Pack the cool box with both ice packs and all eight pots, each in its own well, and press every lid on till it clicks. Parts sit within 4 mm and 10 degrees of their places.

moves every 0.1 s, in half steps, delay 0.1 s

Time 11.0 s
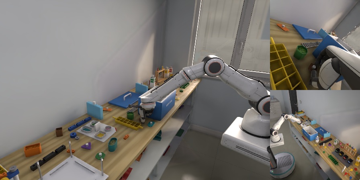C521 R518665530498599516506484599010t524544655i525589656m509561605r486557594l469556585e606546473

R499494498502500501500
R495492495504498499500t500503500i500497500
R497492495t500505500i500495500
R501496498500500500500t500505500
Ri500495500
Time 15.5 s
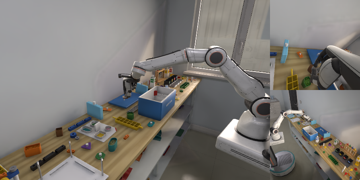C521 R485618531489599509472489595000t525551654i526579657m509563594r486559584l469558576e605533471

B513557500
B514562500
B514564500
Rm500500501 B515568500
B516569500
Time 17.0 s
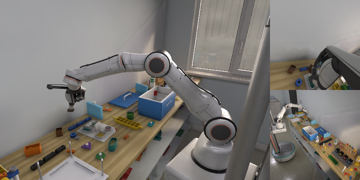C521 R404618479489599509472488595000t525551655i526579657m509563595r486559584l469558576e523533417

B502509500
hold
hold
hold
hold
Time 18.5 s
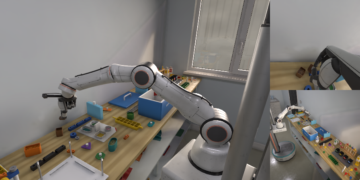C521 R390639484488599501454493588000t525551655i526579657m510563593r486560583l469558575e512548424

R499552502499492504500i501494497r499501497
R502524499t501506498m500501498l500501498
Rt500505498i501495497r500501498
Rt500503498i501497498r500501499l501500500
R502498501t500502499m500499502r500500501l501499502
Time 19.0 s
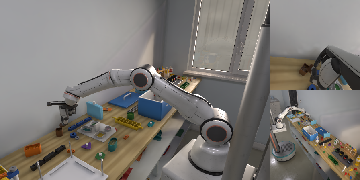C521 R389646484486599500451493587000t525551655i526579657m510564590r485561580l468559572e511550425

Rm500499503r500499503l501499503
Ri500497499m500499504
Rr500499502l501499502
hold
hold
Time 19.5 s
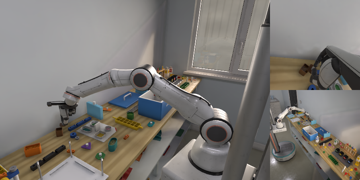C521 R389646484486599500451493587000t525551655i526579657m510563594r486560584l469557576e511550425

R488506497502502501500t501505498i501495497
R475514493502504499500m500501498r500501498l500501498
R470522489503504497500t501506498i501494497m500501497r500501497
R475518493i501495497m500501496r500501497l500501498
R487516496502502501500r500501498l500501498
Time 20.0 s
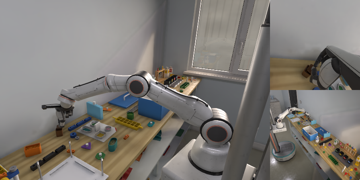C521 R384650483488599502453493588000t525551655i526579657m510564592r486560582l469558574e507557424

R496514499
R501514498r500501499
R502512499
hold
hold
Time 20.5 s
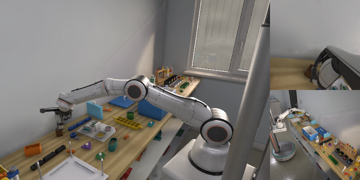C521 R382654482487599503453492588000t525552655i526580657m510564590r486561580l468559572e505562424

R504502501t500506497i501493496
Rt500507497i501492496
Rt500509496i502490495
R504512499t500510495i502489494
R504520499t501512495i503488494
R504526499i502488494r499500499
R504530499
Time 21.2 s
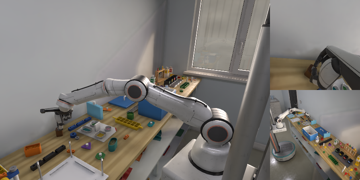C521 R382654482486599503453491588000t525552654i527580656m510564590r486561580l468559572e505562424

R504530499t501512495
hold
hold
R506516500
R506502500
R506490500
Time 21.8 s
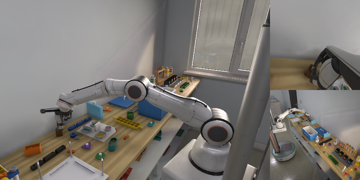C521 R382654482487599503453491588000t525551654i526579656m510564590r485561579l468559572e505562424

R506480500
R504478499t501510495i502490495m500500499
Rt500507497i501493497
Rt500505497i501495497
hold
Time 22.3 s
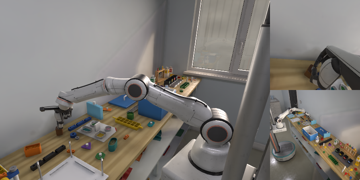C521 R382652482487599502453492588000t525551655i526579657m510564589r485561579l468559572e505561424

hold
hold
R504470501
R504438501500502500500i501495498
R506402502500506500500
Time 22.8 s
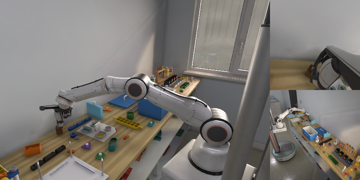C521 R382648483487599503453492588000t524551655i526579657m510564589r485561579l468559572e506560424

R512386503500508500500t501505498i501496498
R526376511500510500500i501495497
R543380525500512500500t501506498i501494497
R565398541500514500500t501507497
R585420553500514500500i501493496
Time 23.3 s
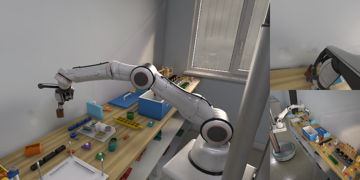C521 R391616488487599504463491593000t525551655i526579657m510564589r485561579l468559572e514544423

R599448563499514502500t501508496i502492496
R607468570499516502500t501509496
R611488571500516500500
R613494571501518498500i501492495
R613498571501518498500
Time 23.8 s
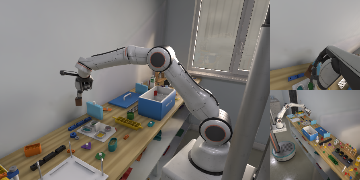C521 R418608505485599506477490597000t525552655i526579657m510564589r485561579l468559572e531526425

R612498573502518501500
R612500573502518501500
R609498570500518500500
R609498570500520500500
R611498571502520501500
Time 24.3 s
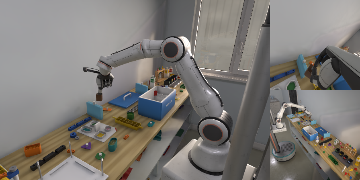C521 R448608525485598509494490599000t525552655i526579657m510564589r485561579l468559572e545518428

R611500571502518499500
R611498571502518499500
R609498570502520501500
R609498570502520501500
R609498570502518501500
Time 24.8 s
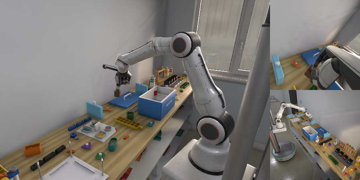C521 R478608544486598513511489599000t525552655i526579657m510564589r485561579l468559572e555515431

R609498570502518501500
R610500568502518499500
R608498568502516499500
R607498570502516501500
R609498570502516501500
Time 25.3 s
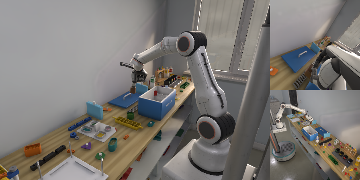C521 R507608563487598516526488596000t525552655i526579657m510564589r485561579l468559572e562515436

R609498570502516499500
R607496570502516499500
R608498568502514499500
R606498567504512499500
R602498566504512499500
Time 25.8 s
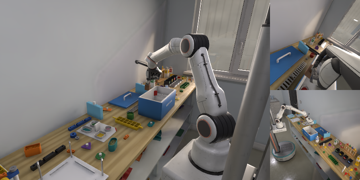C521 R537609582489598518538488592000t525552655i526579657m510564589r485561579l468559572e568519445

R589498558502510501500
R570498545502506499500
R550498531
R525498515502502499500
hold
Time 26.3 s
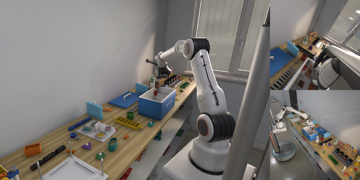C521 R554609593489598519543487589000t525552655i526579657m510564589r485561579l468559572e573522452

hold
R497498495
hold
hold
hold
hold
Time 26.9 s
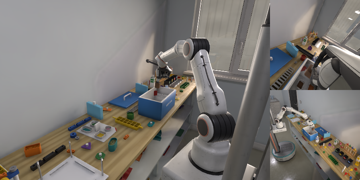C521 R553609593490598520543487589000t525552655i526579657m510564589r485561579l468559572e572522452

hold
hold
hold
R499498496
R497498495
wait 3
R501514496
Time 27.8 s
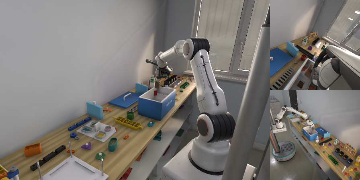C521 R553609593490598520543487589000t525552655i526579657m510564589r485561579l468559572e572522451

R500536494
R500564494500502500500
R502580494
R501590496
R501592498t501508496i501493496
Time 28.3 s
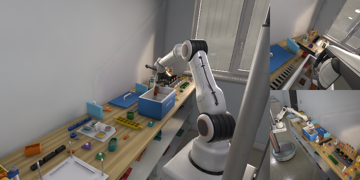C521 R553622592490598519544487589000t525552655i526579657m510564589r485561579l468559572e571525455

R501584498502500501500i501492496
R501572498
R501552498t501509496
R501534498
R501512496
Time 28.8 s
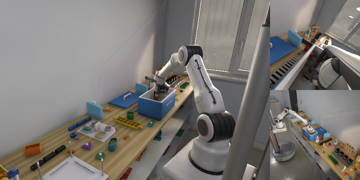C521 R553644592490598520544487589000t525552655i526579657m510564589r485561579l468559572e570532462

R501502496t501506497i501494497
Rt501504498i501496498
Rm500500501r500500501l501500501
Rm500500502
Rt500504498r500499501
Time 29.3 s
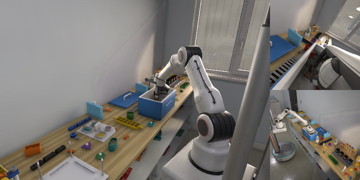C521 R553645592490597520544486589000t525552655i526579657m510564589r485561580l468559573e570532462

hold
hold
R501500498
R501504498
R501506498
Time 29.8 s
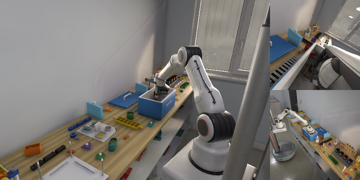C521 R553646592490598520544486589000t525552655i526579657m510564591r485560581l469559573e570533463

R501508498
R501508498
R501510498
R499508496
R499508496
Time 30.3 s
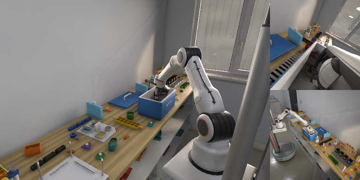C521 R553649592490598520544486589000t525551655i526579657m510564591r485560581l469559573e569534464

R499508498
R501510498
R501510498
R501496496
Rt501505498
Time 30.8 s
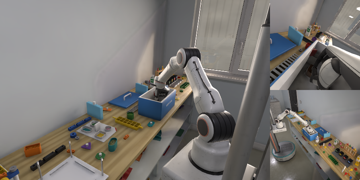C521 R553651593490597520544486589000t525552655i526579657m510564591r485560581l469559573e569535464

Rm500500499r500501499
Rl501500499
hold
hold
Rt500503498i500497499
Rt500501500i500499500
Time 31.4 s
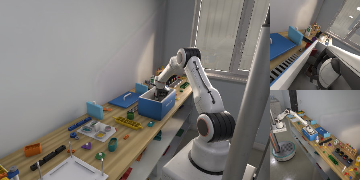C521 R553651592490597520544486589000t525552655i526579657m510564590r486561580l469559572e569535464

Rt500499500i500501500l500500501
Rt500498500i500502500
Rt500497500i500503500
Rt500497500i500503500
Rt500494500i499507500m500499503r500499502l501499502
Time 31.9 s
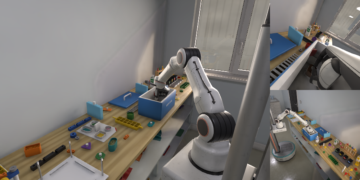C521 R553650592490597520544486589003t524549655i526582657m510564590r486561580l468559573e569535464

Ri499507500m499499508r500497505l501498505
Rt500497500m499498510r500499504l500499505
Rm499499510r500496506l500499505
Rm500500507r500496505l501500504
Rm500500503r500497505
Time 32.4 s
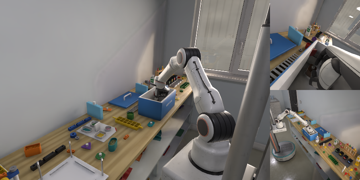C521 R553650592490597520544486589010t524544655i525590657m509562603r486556588l469557580e569535464

Rm500500503r500500503l501500502
R502498499m500500502r500501502l500500502
R502490501r500501502
R502466499r500501502l500499502
R499436498r500501502l501499501
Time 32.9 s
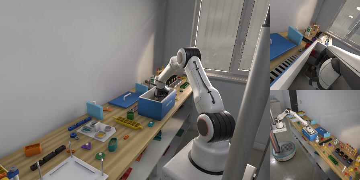C521 R553648593490597520544486589010t524544655i525590657m509562605r486556592l469557583e569534463

R487406494l501499501
R467390491l501499501
R436402484498492499500
R404428479497482497500
R382462477497474497500
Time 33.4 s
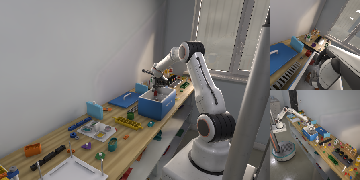C521 R540624590489598519538487591010t524544655i525590657m509562605r486557594l470555585e567526455

R374484477497468497500i500499499
R372496474497464495500t500503499i500497499m500500499r500500499l500500499
R374498475497460495500t500502500m500500501r500501500l501500500
R376498475497458495500t500503499i500497499m500500499r500500499l500500499
R375498477497458497500t501505498i501495498m500500496r500500496l500501497
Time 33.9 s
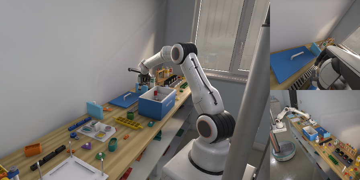C521 R506622584490599512506488599007t524546655i525587656m509561605r486557593l470555584e558529455

R374500477497458497500t500500499i500499500m500501500r499500500l500500501
R375498477499456496500t500498501i500501501r500500502l500500501
R376498475499456496500m500500503
R376500475501456496500t500499501
R376510475501458496500m500500501
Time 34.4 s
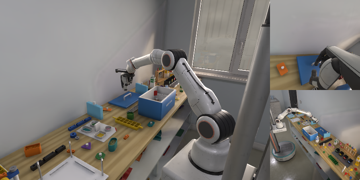C521 R473623578493600507466491594007t525546655i525587657m509562605r486557594l469556584e547539459

R380526477501460496500
R400560480501462498500
R425590487501464498500
R460608495502470501500
R484604498502476501500
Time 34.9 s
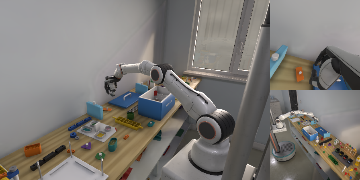C521 R449640574496600505436494577007t525546655i525587657m509562605r486557594l469556584e536560466

R500584500501486502500
R504558501
R504530501
hold
hold
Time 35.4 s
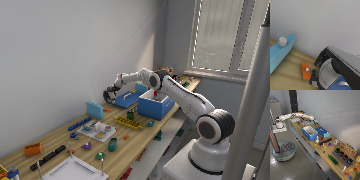C521 R448654574495600505431493572007t525546655i525587657m509562605r486557594l469556584e536566468

hold
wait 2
R504500499
hold
R504498499
hold
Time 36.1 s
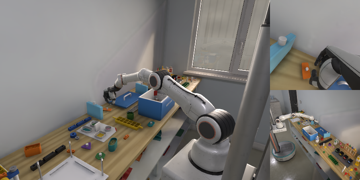C521 R449654575495600505431493572007t525546655i525587657m509562605r486557594l469556584e536566468

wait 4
R494510492500498500500
R485522485
R484534483
R487532488
R494532492
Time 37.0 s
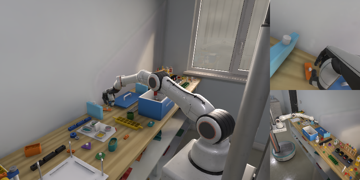C521 R446658572495600505431493572007t525546655i525587657m509562605r486557594l469556584e535568468

R497526495
R499514496
hold
R502498499501500498500
Rt500503500i500497500
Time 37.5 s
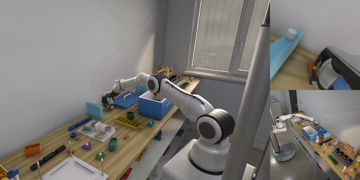C521 R445665571495600505431493572007t525546655i525587657m509562605r486557594l469556584e534571468

Rt500505500i500495500
Ri500495500
Rt500504500i501495500
Rt500499499i500499499
Rt500501498i500498498m500500499r500500499l501500499
